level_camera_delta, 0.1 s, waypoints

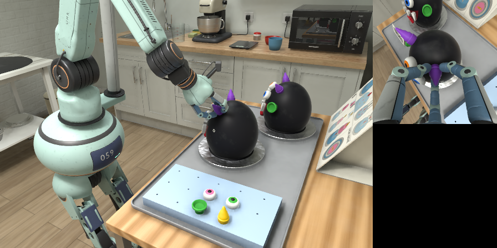R 84 378 805, 58 74 34, -3 43 -90, 20, tips 0 -17 145, 16 9 145, -16 9 145. Base. Camera 561, -2 47 88, 100 4 0

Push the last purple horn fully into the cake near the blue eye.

R498497500500500500486t500507497i491495495m510495495 B500500500
